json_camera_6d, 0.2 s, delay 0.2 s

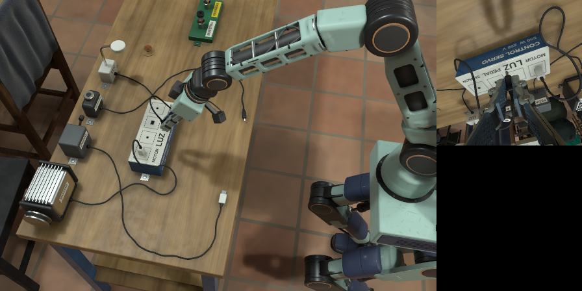R -133 -62 1173, -46 35 81, -28 81 -51, 12. Base. Camera 1107, -1 -53 -85
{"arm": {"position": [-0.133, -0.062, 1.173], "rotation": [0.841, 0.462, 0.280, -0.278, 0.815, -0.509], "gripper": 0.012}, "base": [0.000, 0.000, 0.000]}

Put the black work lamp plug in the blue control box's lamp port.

{"arm": {"position": [-0.168, -0.051, 1.188], "rotation": [0.679, 0.509, 0.529, -0.212, 0.826, -0.523], "gripper": 0.000}, "base": [0.000, 0.000, 0.000]}
